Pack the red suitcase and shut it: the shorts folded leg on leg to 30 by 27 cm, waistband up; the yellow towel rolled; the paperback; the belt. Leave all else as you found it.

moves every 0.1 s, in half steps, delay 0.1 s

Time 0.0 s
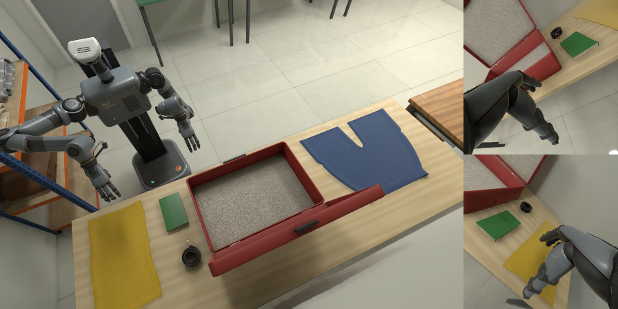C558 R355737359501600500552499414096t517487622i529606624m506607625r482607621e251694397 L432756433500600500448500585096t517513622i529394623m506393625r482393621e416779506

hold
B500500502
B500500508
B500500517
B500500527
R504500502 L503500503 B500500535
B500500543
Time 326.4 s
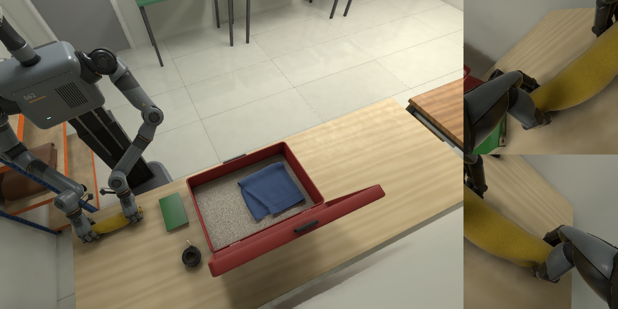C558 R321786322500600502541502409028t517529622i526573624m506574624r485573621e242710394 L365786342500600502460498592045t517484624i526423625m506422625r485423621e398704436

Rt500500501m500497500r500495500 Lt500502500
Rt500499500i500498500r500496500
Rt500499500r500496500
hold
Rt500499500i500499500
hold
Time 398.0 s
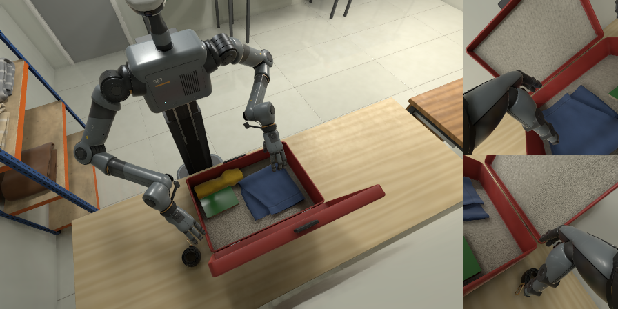C558 R448741310508599493578490438094t517493623i529603624m506605625r482608621e349689376 L537725384506599484467517593096t517513622i529395624m506393624r482393621e533685504

R478524463497492494500t500493499m500502500
R480536464499492496500
R480548464497492497500
R481558468497494497500
R482564470499494496500
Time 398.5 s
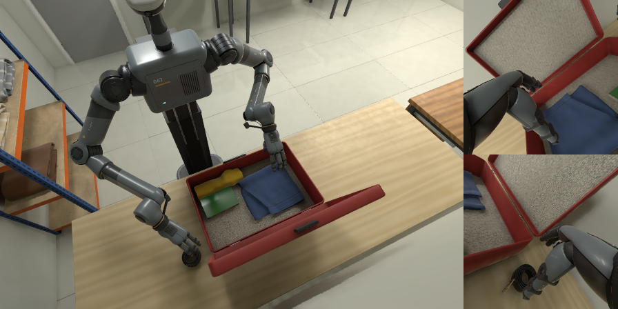C558 R443751300512599492582485445096t517487622i529607623m506607625r482608621e350687373 L537725384506599484467517593096t517513622i529395624m506393624r482393621e533685504

R485560473497494497500
R489550480497494497500
R493536487
hold
R499502499
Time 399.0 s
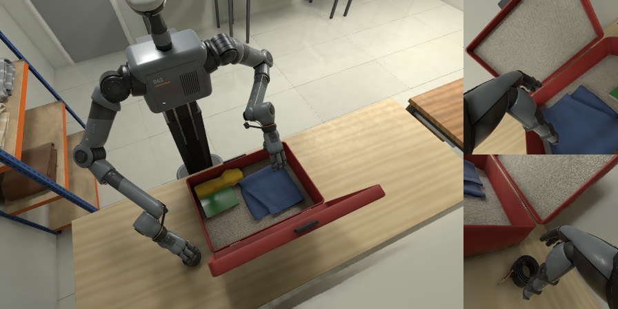C558 R440763295514599491584483448096t517487622i529607623m506607625r482608621e354687370 L537725384506599484467517593096t517513622i529395624m506393624r482393621e533685504

hold
hold
R506516494503502503500
R510530488504506507500
R513536485505508509500
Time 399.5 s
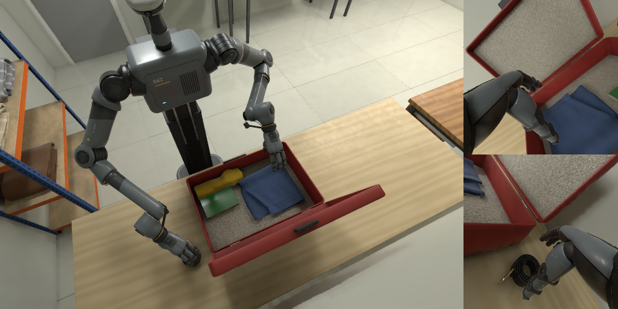C558 R441766294512599492583486446096t517487622i529607623m506607625r482608621e357688370 L537725384506599484467517593096t517513622i529395624m506393624r482393621e533685504

R513534485505508509500
R512534483505508509500
R510534485505508509500t500501500i500499500m500499500r500499500
R507536490t500504501m500498500
R503538494t500501500m500499500r500499500
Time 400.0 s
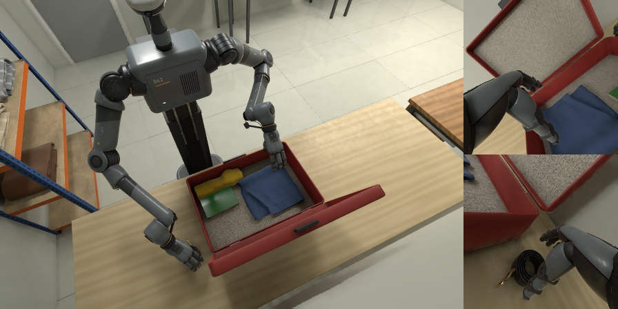C558 R444777291504600497580495441096t517488622i529605623m506606625r482607621e368692367 L537725384506599484467517593096t517513622i529395624m506393624r482393621e533685504

R500540497i500499501
R500538497t500499500m500499500r500499500
R500530500t500500501
R500520500r500499500
R501516499t500501500
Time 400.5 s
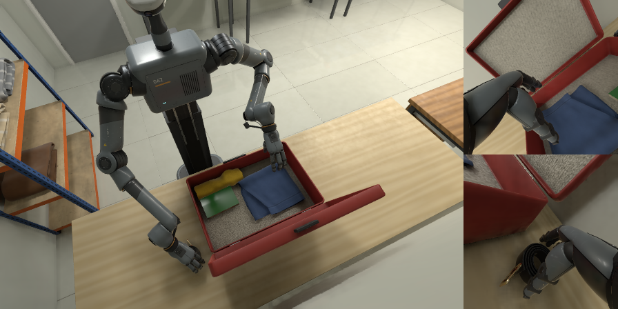C558 R444785290504600497580495441096t517488622i529605624m506605624r482605621e374693367 L537725384506599484467517593096t517513622i529395624m506393624r482393621e533685504

R501516499
hold
hold
hold
Rt500506502i500497501m500497500r500498500
Rt500508502i500499500m500499500r501494500
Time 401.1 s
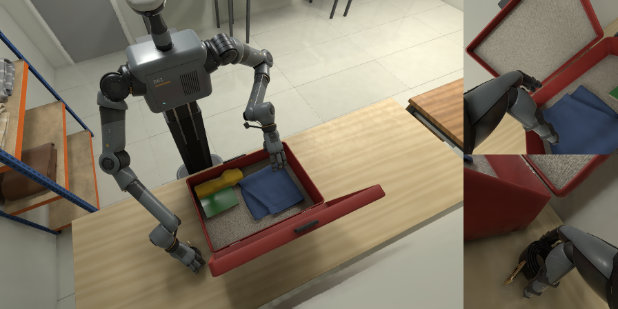C558 R444786290504600497580494441096t517489622i529604624m506605624r482604621e376694367 L537725384506599484467517593096t517513622i529395624m506393624r482393621e533685504

Rt500513502i500496501m500498500
Rt500518503i500493502m500497501
Rt500521502i499488503m500494501
Ri499487503
Rt502518501i499483504m500494500r500498500
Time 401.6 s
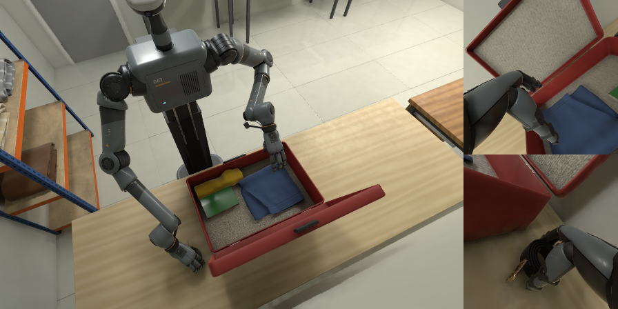C558 R444786290504600497580494441086t516500625i529603624m506601625r483599621e376694367 L537725384506599484467517593096t517513622i529395624m506393624r482393621e533685504

hold
Rm500495500
R499502501i499487503m500497500
hold
hold
hold
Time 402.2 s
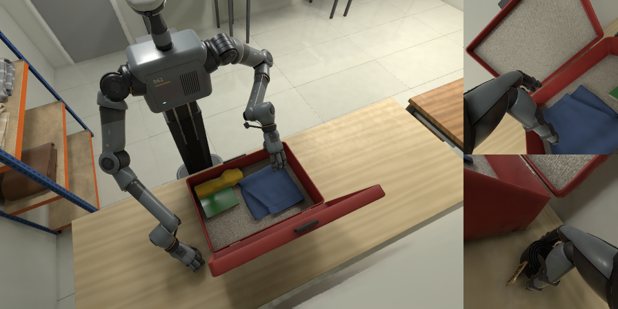C558 R444786290505600497580494441085t516499624i529602625m506599625r483597621e376694367 L537725384506599484467517593096t517513622i529395624m506393624r482393621e533685504

hold
R497498500
R497494500501502501500
R497490500
R500484500
R499466501t503520501i499487503e473488498
R498448504
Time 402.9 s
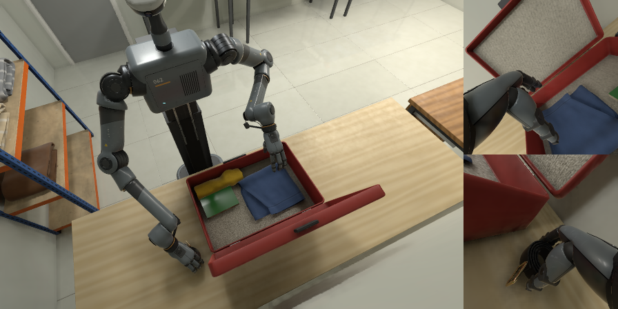C558 R444782291504600497580495440085t516498624i529601625m506598625r483597621e373693367 L537725384506599484467517593096t517513622i529395624m506393624r482393621e533685504

R494440506
R496440507
R497440506
R497446506
R498466504
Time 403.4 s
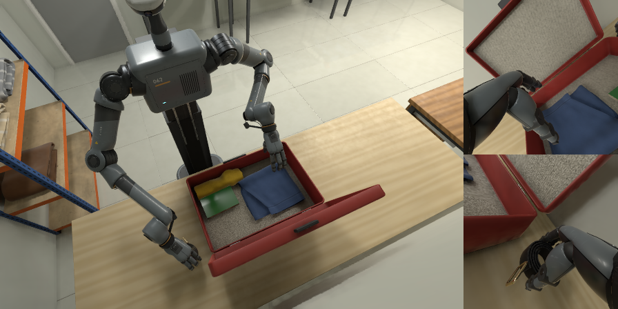C558 R442767292504600497580495440084t517499624i529601625m506598625r483597621e362689368 L537725384506599484467517593096t517513622i529395624m506393624r482393621e533685504

hold
hold
hold
R500484503500498500500
R500466506500494500500
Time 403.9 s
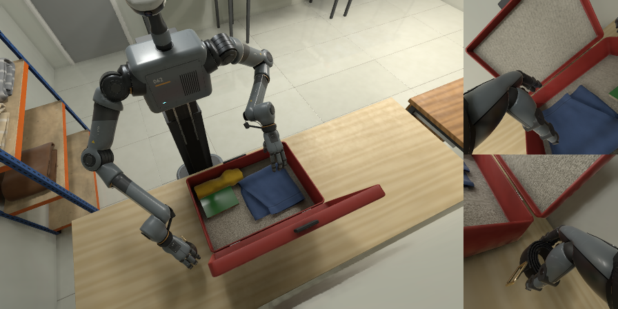C558 R442764292504600497580495440084t517499624i529601625m506598625r483597621e361688367 L537725383506599484467517593096t517513622i529395624m506393624r482393621e533685504

R503448511500492500500
R507438516500490500500
R512440519500488500500
R515450519500488500500
R521464522500486500500
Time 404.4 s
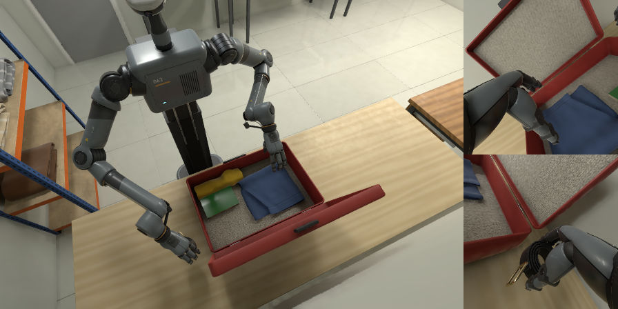C558 R445750296505600497585495448084t517499624i529601625m506598625r483597621e355682366 L537725384506599484467517593096t517513622i529395624m506393624r482393621e533685504

R526474522500486500500
R535480528501484501500
R544480532500484500500
R551482537500484500500
R554486540500484500500
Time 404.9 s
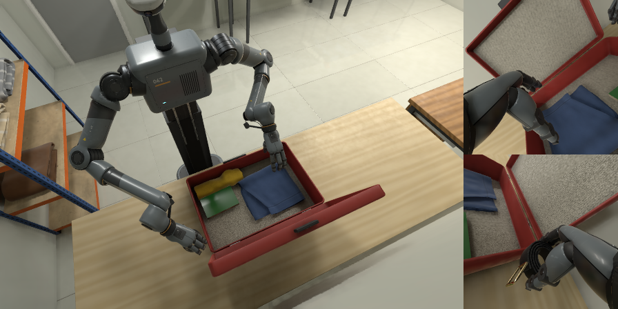C558 R455745304505600498592495461084t517499624i528601625m506598625r483597621e358681364 L537725384506599484467517593096t517513622i529395624m506393624r482393621e533685504

R555488541500484500500
R555490541500482500500
R554494537500482500500
R553496535501484499500
R554504537501484499500e536502488
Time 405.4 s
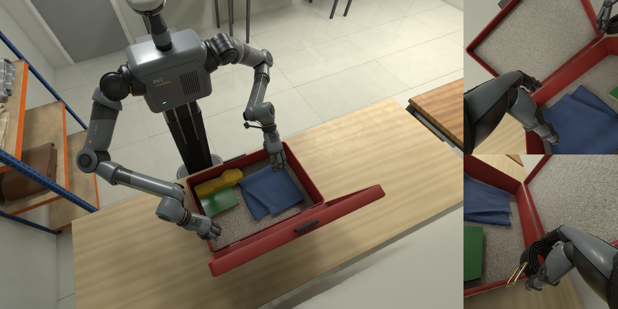C558 R469743313505600498597495474084t517499624i528601625m506598625r483597621e366683361 L537725384506599484467517593096t517513622i529395624m506393624r482393621e533685504

R560508537500484500500
R561514536500484500500
R560520534500484500500
R554524528499482499500
R545526524499484499500
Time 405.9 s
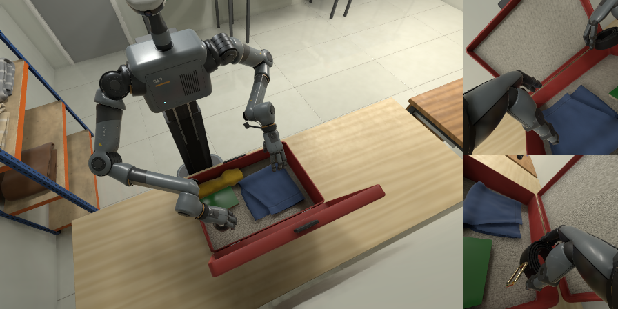C558 R485747323505600500599495489084t517499624i528600625m506598625r483597621e378685359 L537725384506599484467517593096t517513622i529395624m506393624r482393621e533685504

R529528516500486500500
R517532509501490499500
R510538505501494499500
R506544503500496500500
R504552502
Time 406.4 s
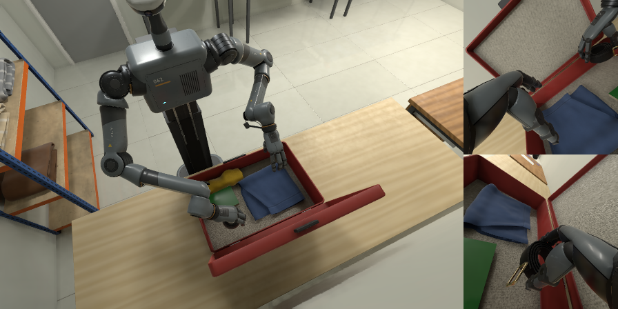C558 R491756326505600501600495500084t517499624i528600625m506598625r483597621e386687360 L537725384506599484467517593096t517513622i529395624m506393624r482393621e533685504

R504560502499498499500
R501566501t502518501i499488503m499498501
R501568501500498500500
R501556501500498500500
R500540500
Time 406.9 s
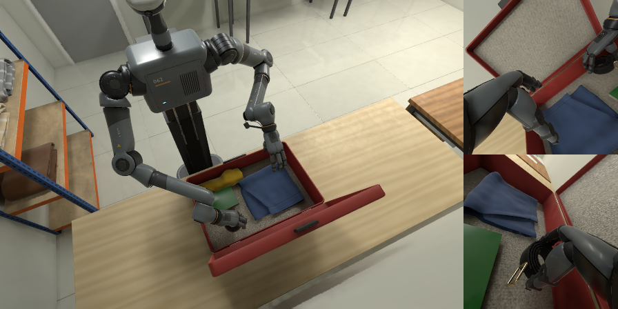C558 R492774326505600501600495502083t517499624i528600626m506598626r483597621e395691364 L537725384506599484467517593096t517513622i529395624m506393624r482393621e533685504

R500522500
hold
hold
hold
Ri500489502m499497500
R499504499
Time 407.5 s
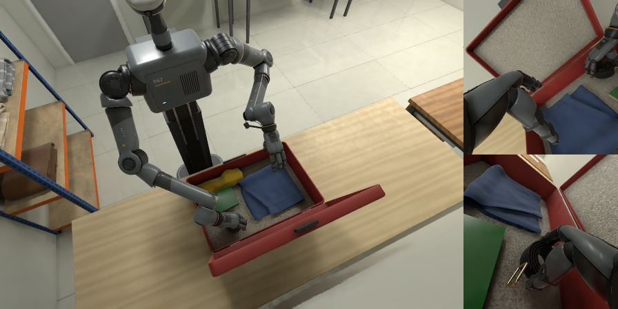C558 R492778326505600500600495502083t517499624i528599626m506598626r483597621e397692365 L537725384506599484467517593096t517513622i529395624m506393624r482393621e533685504

R500508500
R500510500t502519500i500490502m499496500
R500510500i500489502m499495500r500498500
R500510500
R500510500
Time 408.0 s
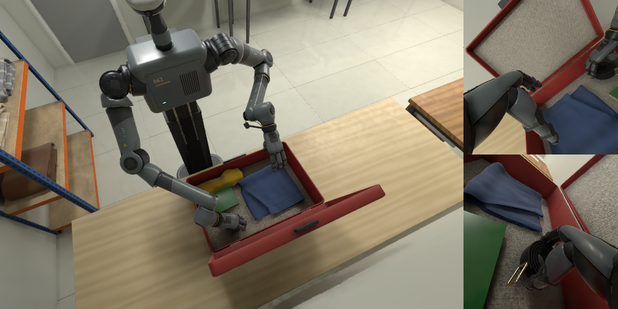C558 R492780326505600500600495502082t517500624i528598626m506598626r483596621e399692366 L537725384506599484467517593096t517513622i529395624m506393624r482393621e533685504

R499508501
R500506500
R500506500
R500506500
R500506500
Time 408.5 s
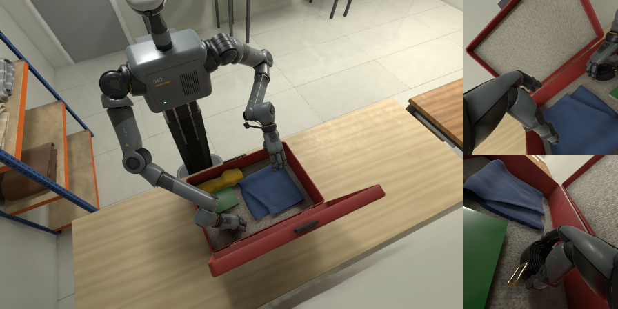C558 R492783326505600500600495502082t517500624i528598626m506598625r483596621e400693367 L537725384506599484467517593096t517513622i529395624m506393624r482393621e533685504

R500506500
R500504500
R499506501
R500498500t502519501i500490502m499496501
Ri500490502m499496501
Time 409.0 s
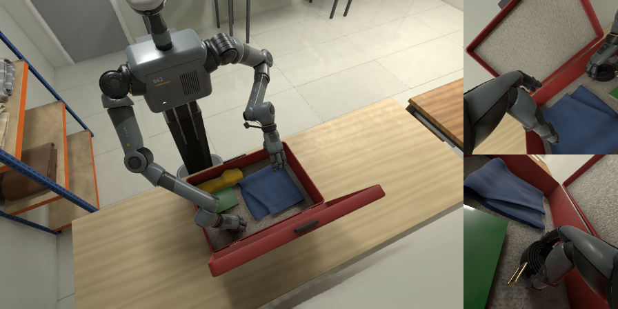C558 R492784326505600500600495502082t517500624i528598626m506598625r483596621e401693367 L537725384506599484467517593096t517513622i529395624m506393624r482393621e533685504

R500500500i500490502m499496501
Rt501519501i500489502m499495500
hold
Ri500489502m499495500
Rt502518501i501492501m499496500
R500500500500498500500t502515501i501494501m499497500
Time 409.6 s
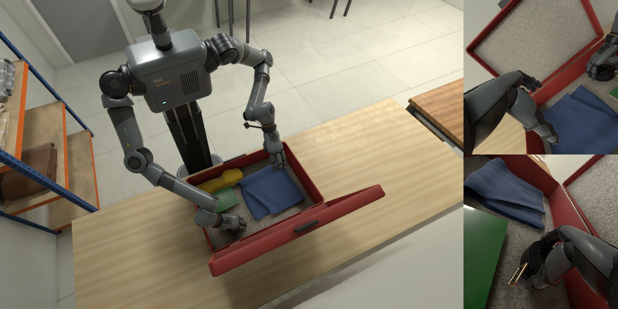C558 R491784326505600500600495502081t516500624i528597626m506598626r483596621e401693367 L537725384506599484467517593096t517513622i529395624m506393624r482393621e533685504

Rt501510501i501496501m499498500
Rt500502500i500499500m500499500
Rt500499500i500500501m500500501r500501500
R499494501t500498500i500501500m500501500r500502500
R499488501t500501500i500499500m500499500r500501500
R499486501t500501500i500499500m500501500r500501500
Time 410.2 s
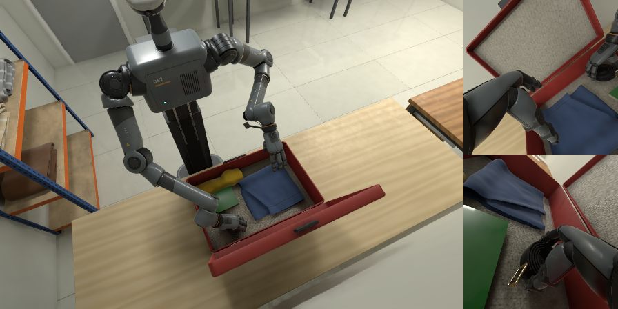C558 R492782327505600500600495503084t517498624i528598626m506600626r483597621e400693367 L537725384506599484467517593096t517513622i529395624m506393624r482393621e533685504

R497482500t500496500i500503499m500504500r500504500
R499470501t500488498i501509497m500510498r499510500
R497458503i501507498
R497452503t501494498m500504499
R499452501m500499500
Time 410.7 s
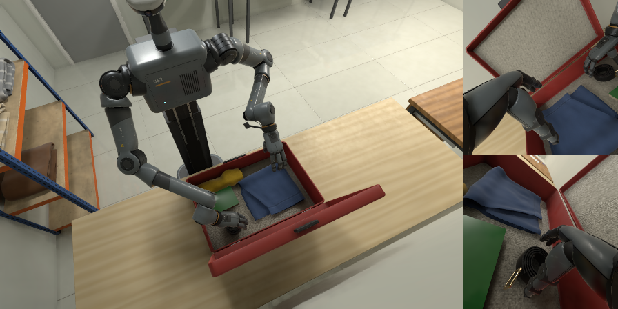C558 R491774327505600500600495503096t517487622i529606623m506609624r482607621e393691364 L537725384506599484467517593096t517513622i529395624m506393624r482393621e533685504

R499452501
R497450503500502500500
R486448505499510501500
R473446509500518503500
R469442510501520504500
